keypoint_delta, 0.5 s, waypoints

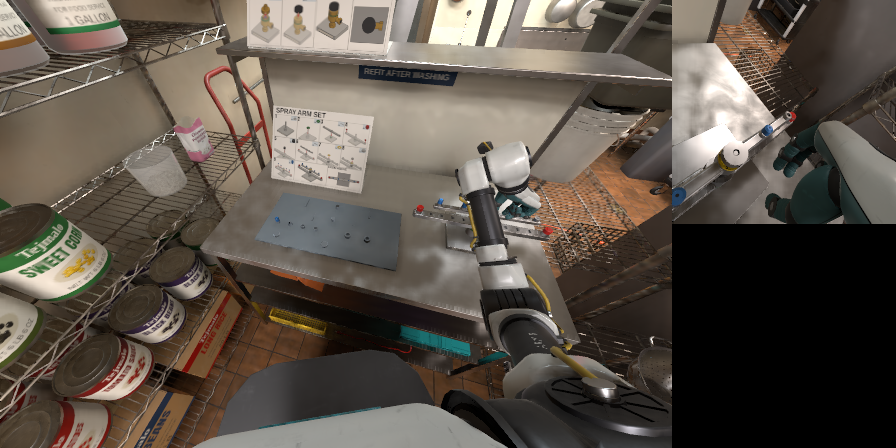R 473 469 443, 2 100 2, 99 -2 11, 25, tips 15 27 124, 23 67 125, 7 67 125, -10 40 65, -21 39 59. Base. Camera 1525, 0 76 66, 100 0 0

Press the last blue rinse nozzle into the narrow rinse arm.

R467515482493500496502500502t500499500i500500500m500500500r500500502l500500499 B500500500
